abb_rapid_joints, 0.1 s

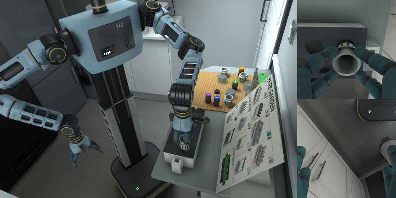R joints -10 84 -50 128 -141 52 149, 212 -320 -6, 0 0 -100, 0 100 0, 112, tips 19 -66 131, 19 66 131, -19 66 131, -19 -66 131. L joints 63 9 -71 69 -120 93 -2, 519 17 135, 0 0 -100, 56 -83 0, 21, tips 19 18 131, 19 -19 131, -19 -19 131, -19 19 131. Torso joints 904. Base. Camera 906 -323 761, -68 38 -62, 57 81 -14
T_ROB_R: MoveAbsJ [-10.4,83.7,-49.7,128.5,-141.4,52.5,149.4], vmax, fine, tool0;
T_ROB_R: g_MoveTo 111.7;
T_ROB_R: Set_thumb [18.6,-65.9,131.2];
T_ROB_R: Set_index [18.6,65.7,131.2];
T_ROB_R: Set_middle [-18.6,65.7,131.2];
T_ROB_R: Set_ring [-18.6,-65.7,131.2];
T_ROB_L: MoveAbsJ [63.2,8.8,-71.1,68.6,-120.0,92.6,-1.6], vmax, fine, tool0;
T_ROB_L: g_MoveTo 20.8;
T_ROB_L: Set_thumb [18.8,18.1,130.5];
T_ROB_L: Set_index [18.6,-19.0,131.0];
T_ROB_L: Set_middle [-18.6,-18.8,130.8];
T_ROB_L: Set_ring [-18.6,19.3,130.9];
Set_torso [903.8];
Set_base [0.0,0.0,0.0];

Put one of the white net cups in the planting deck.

T_ROB_L: MoveAbsJ [61.5,8.3,-72.4,66.1,-121.1,89.5,-2.6], vmax, fine, tool0;
T_ROB_L: g_MoveTo 6.1;
T_ROB_L: Set_thumb [18.4,8.9,127.2];
T_ROB_L: Set_index [18.6,-3.0,124.4];
T_ROB_L: Set_middle [-18.6,-4.0,124.9];
T_ROB_L: Set_ring [-18.6,3.4,125.0];
